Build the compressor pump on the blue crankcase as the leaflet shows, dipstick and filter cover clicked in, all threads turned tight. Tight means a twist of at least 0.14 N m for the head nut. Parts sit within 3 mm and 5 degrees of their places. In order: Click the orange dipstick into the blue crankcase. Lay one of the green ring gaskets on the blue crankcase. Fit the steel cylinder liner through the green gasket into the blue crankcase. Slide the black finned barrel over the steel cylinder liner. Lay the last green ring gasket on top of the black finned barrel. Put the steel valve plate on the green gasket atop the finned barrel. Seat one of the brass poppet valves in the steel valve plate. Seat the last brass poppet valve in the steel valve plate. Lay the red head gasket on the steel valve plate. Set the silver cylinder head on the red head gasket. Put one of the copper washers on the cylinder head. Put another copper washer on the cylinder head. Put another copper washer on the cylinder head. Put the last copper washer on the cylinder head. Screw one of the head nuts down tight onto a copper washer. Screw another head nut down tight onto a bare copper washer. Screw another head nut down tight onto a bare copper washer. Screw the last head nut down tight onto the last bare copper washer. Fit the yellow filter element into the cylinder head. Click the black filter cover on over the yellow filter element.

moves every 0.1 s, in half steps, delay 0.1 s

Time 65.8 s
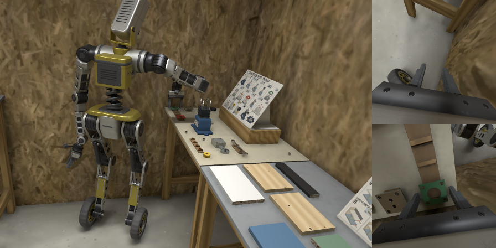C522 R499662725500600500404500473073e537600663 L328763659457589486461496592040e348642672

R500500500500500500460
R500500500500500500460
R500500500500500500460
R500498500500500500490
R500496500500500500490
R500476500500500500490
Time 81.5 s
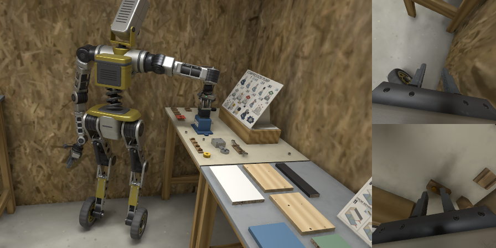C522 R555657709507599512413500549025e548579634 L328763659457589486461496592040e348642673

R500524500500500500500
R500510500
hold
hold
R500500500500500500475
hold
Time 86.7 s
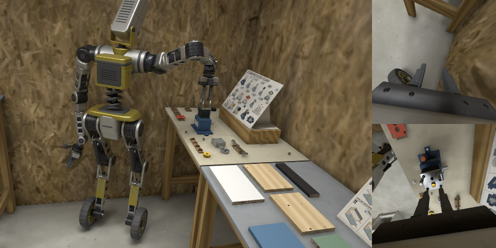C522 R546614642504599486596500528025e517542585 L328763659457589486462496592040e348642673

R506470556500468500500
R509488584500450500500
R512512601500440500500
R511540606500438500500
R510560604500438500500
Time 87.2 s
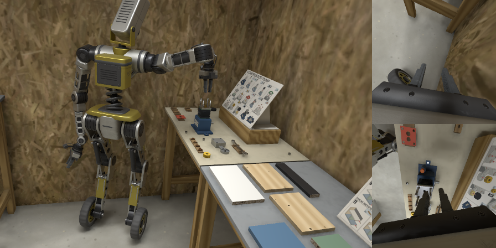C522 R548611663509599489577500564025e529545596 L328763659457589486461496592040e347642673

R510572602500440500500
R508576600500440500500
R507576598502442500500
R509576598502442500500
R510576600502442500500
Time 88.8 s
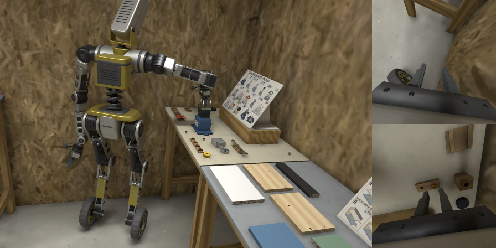C522 R553652718513599504473500596025e546587645 L328763659457589486461496592040e347642673

R500542500
R500530500
R500516500
hold
hold
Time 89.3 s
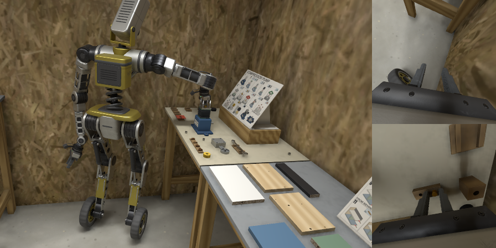C522 R553661718513599504474500596025e545590646 L328763659457589486461496592040e347642673

hold
R500500500500498500475
hold
R500500500500500500500
hold
R500488498
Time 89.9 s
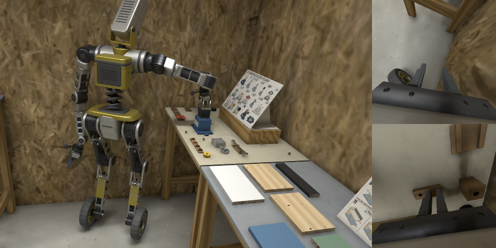C522 R553661718513599504473500596011e545590646 L328763659457589486461496592040e347642673

R501466496
R500448478500488500500
R495440450500468500500
R491436426500454500500
R491430414500446502500
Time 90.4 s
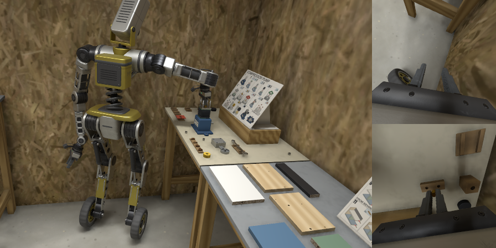C522 R553651712513599505462500593010e547583638 L328763659457589486461496592040e348642673

R490424408498442502500
R488422407498440500500
R488422407498440500500e457398406
R490422408500442502500e444418404
R490422406500442502500
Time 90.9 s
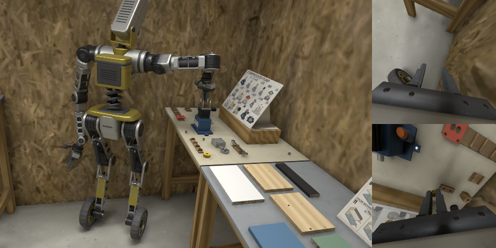C522 R550630687509599511419501559010e542555612 L328763659457589486461496592040e348642673

R489422404498440500500
R489430402498438500500
R488444397498434502500
R488468397500436502500
R488498409500444502500
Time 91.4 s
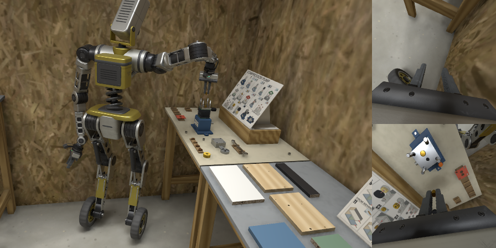C522 R547612664502599514401501511010e520543587 L328763659457589486461496592040e348642672

R492524434498458500500
R498544466498478500500e487522484
R500554488498492500500
R500552498
R500538500
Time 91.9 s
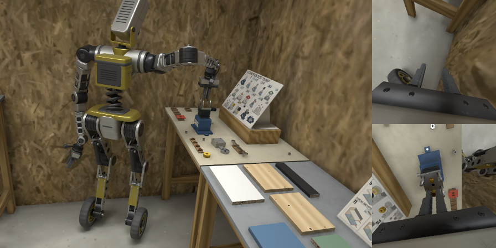C522 R544618646496599513404500473010e511548578 L328763659457589486462496592040e347642673

R500518500
hold
hold
R500504502
R503508504
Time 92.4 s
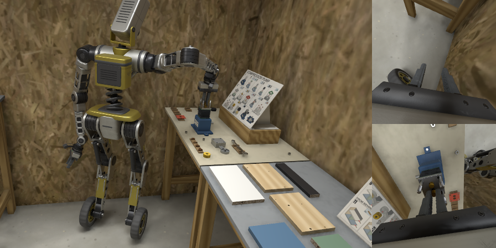C522 R544623646496599513404500473010e512549578 L328763659457589486461496592040e347642673

R502510502
R500512500
R500512500
R500510500
hold
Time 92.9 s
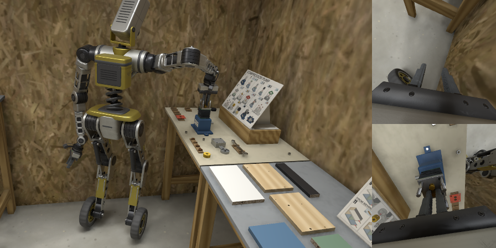C522 R545626646496599513404500473010e514549579 L328763659457589486461496592040e347642673

hold
R500500500500500500540
R500500500500500500540
R500500500500500500540
R502500502500500500523
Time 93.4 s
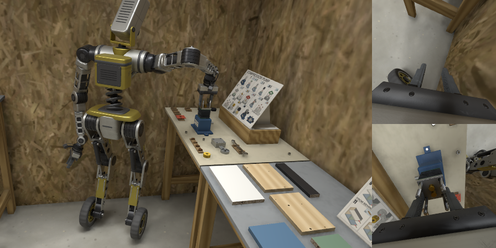C522 R545627646496599513404500473065e514549579 L328763659457589486461496592040e347642673

hold
hold
R500496500
R500476500
R500452500
R498440498
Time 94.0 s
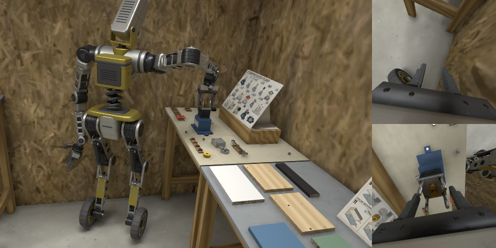C522 R545625646496599513404500473073e513549579 L328763659457589486461496592040e347642673

R498438500500498500500
R490444512498484500500
R476456525498470500500e517518503
R464484537496454499500e536536508
R455512544495440497500e549530524
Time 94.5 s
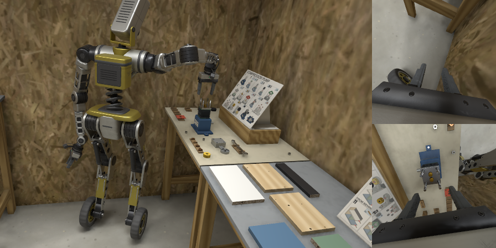C522 R542609649495599512408500462073e512548578 L328763659457589486462496592040e347642673

R449546554495430497500
R445574558495426497500e564506554
R447588556497428494500
R448592552497432494500
R450592551499432494500
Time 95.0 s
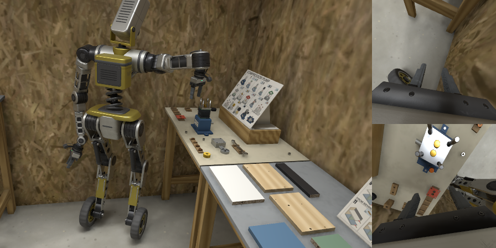C522 R528623663494600503450500413073e529553591 L328763659457589486462496592040e347642673

R451594553499432494500
R453590553501434496500
R456584548501440496500
R464564537501454496500
R476544527501468496500
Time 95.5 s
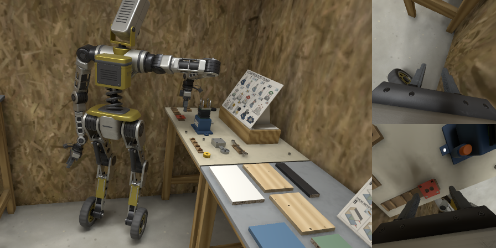C522 R516646676498600500506500400073e545566618 L328763659457589486461496592040e347642673

R488522514502484498500
hold
hold
R500498498500500500500
R500500500
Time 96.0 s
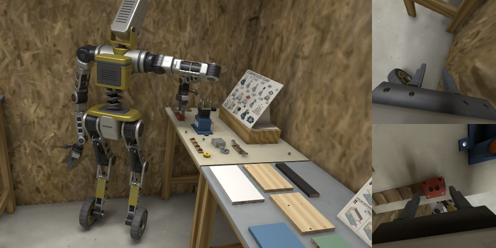C522 R511655681500600500526500404073e547572625 L328763659457589486461496592040e347642673

R500510500
R500530500
R498538500
R498532500
R500520498
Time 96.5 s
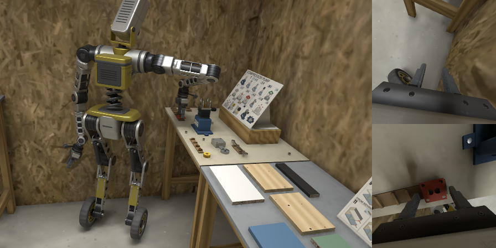C522 R511661681500600500526500404073e547574627 L328763659457589486461496592040e347642673

R500508498
hold
hold
R500500500500500500460
R500500500500500500460
R500500500500500500460
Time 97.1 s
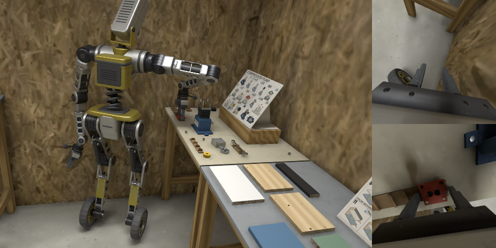C522 R511662681500600500527500404071e547575628 L328763659457589486461496592040e347642673

R500500500500500500490
R500484500500500500490
R502458500500500500490
R507430493
R513408483
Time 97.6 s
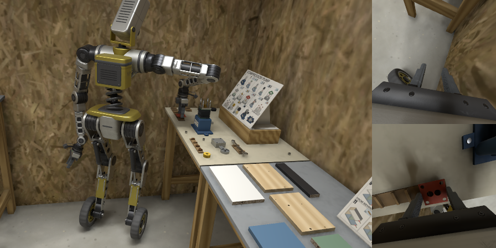C522 R511658681500600500526500404059e547573626 L328763659457589486461496592040e347642673

R520392476
R525382471e472458422
R532384460e460462414
R544392448e448466403
R555406433e436472400
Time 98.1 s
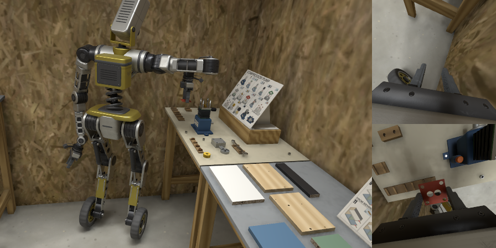C522 R517628674500600500526500404059e540560606 L328763659457589486461496592040e348642673

R565424421e424478402
R574448412e419488411
R577476409
R567502419
R549522443
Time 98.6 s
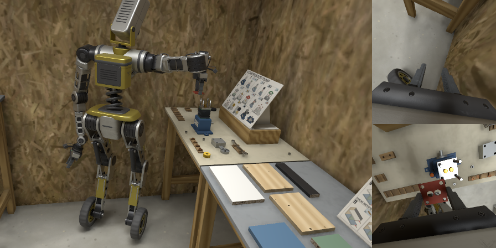C522 R536611652500600500527500404059e520556581 L328763659457589486461496592040e348642673

R529524467
R514512485
hold
R500500502500500500500
hold
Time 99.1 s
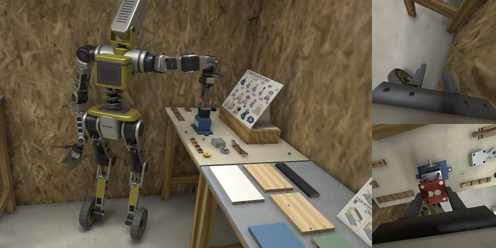C522 R543614643500600500527500404059e514556577 L328763659457589486461496592040e348642673

R504500501
R511502504
R513508504
R507514503500498500500
R502518500
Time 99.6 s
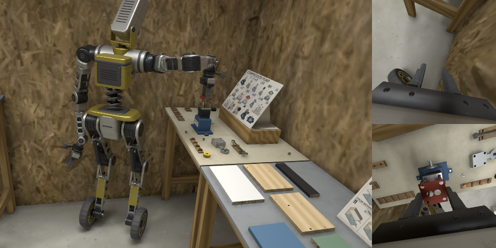C522 R545615644500600500527500404059e515556578 L328763659457589486461496592040e348642673

R500522500
R500530500
R500536500
R500536500
R500532500
